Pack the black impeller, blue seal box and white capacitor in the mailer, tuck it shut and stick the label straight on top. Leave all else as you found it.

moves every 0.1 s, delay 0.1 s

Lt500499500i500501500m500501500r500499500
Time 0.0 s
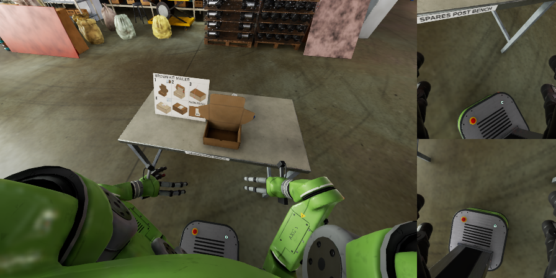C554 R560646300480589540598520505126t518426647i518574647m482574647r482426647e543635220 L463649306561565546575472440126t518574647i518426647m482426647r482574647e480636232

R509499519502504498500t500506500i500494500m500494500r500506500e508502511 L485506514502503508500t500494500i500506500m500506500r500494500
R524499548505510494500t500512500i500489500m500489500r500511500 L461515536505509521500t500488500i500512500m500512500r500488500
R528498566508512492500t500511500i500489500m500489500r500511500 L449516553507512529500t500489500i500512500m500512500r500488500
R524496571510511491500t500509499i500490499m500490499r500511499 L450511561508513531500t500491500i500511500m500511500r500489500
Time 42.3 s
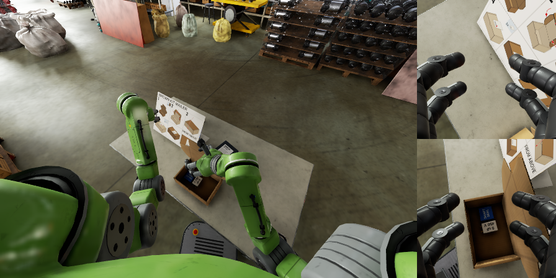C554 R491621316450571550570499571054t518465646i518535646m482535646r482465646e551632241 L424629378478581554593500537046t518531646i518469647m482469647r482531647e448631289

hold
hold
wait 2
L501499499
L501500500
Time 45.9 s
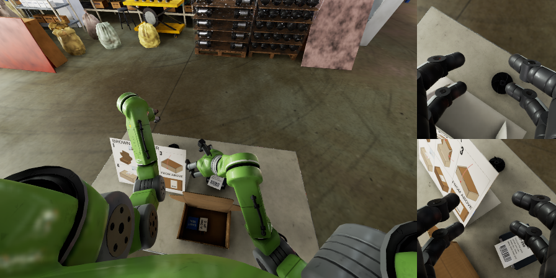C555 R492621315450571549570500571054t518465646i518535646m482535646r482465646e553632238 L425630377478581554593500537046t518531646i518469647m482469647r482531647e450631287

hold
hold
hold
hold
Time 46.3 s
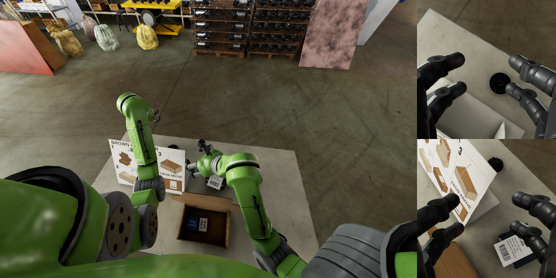C554 R491620316450571550570499571054t518465646i518535646m482535646r482465646e551632241 L424628378478581554593500537046t518531646i518469647m482469647r482531647e448631290

hold
hold
hold
hold
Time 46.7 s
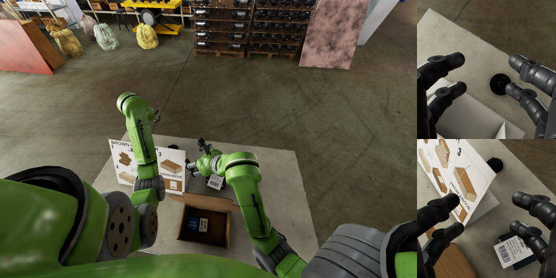C554 R491621316450571550570500571054t518465646i518535646m482535646r482465646e552632240 L424629378478581554593500537046t518531646i518469647m482469647r482531647e449631288

R520501510500498500500i500499500m500499500r500501500 L508502500496496497500
R537504523500497500500t500506500i500494500m500494500r500506500 L513506504492491495500
R544505529500497500500t500511500i500488500m500489500r500511500 L515507507490490494500
R544505530500496500500t500511500i500488500m500488500r500511500 L515507507490490494500
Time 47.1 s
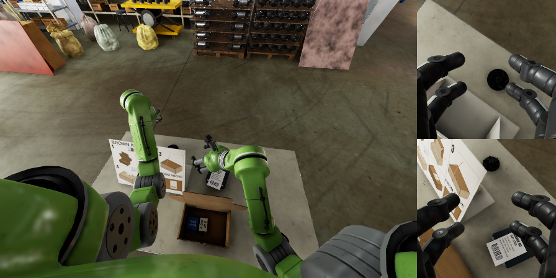C554 R499621322449571548568500573052t518466646i518534646m482534646r482466646e552632242 L426631380478585548590499543046t518531646i518469647m482469647r482531647e449628293

R544504529500496499500t500511500i500489500m500489500r500511500 L515507505490490494500
R543504527500497499500t500506499i500491498m500491498r500509498 L514508504490490494500
R543504526500497499500t500501500i500499500m500499500r500501500 L513508504491491494500
R543504526500497499500t500501500i500498500m500498500r500502500 L512511503492493495500
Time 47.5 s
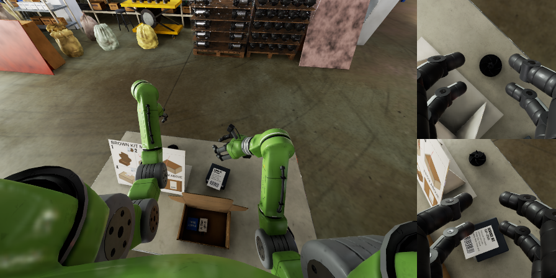C554 R517624334446572544564500577025t518479646i518520646m482520646r482479646e553629247 L433635381480593531582499557046t518531646i518469647m482469647r482531647e451620299

R543504527500497499500t500511496i500486495m500485495r500514495e512496530 L511515502493495495500
R543505528500497499500t500501501i500500501m500500501r500500501 L510520502493497496500
R543504528500497499500t500503499i500496499m500496499r500504499 L506527503495500497500
R543505528500497499500t500495502i500507503m500507503r500493503 L503534502497503497500
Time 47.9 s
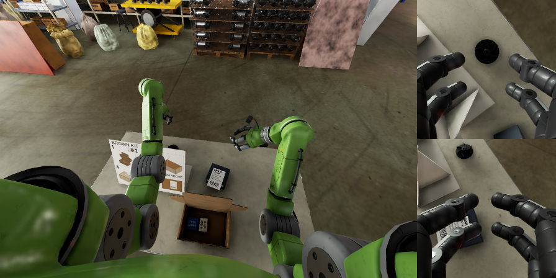C554 R536626347444572541559500581010t518485644i518512644m482512644r482487643e558627261 L437642383485597518577500564046t518531646i518469647m482469647r482531647e452610300

R543504527500497499500t500498501 L500539500498506498500
R542504527501497499500 L499542500499508499500
R542504526501497499500 L499543500499509499500
R543504527500497499500m500501500e513493516 L499543500499509499500e498509497
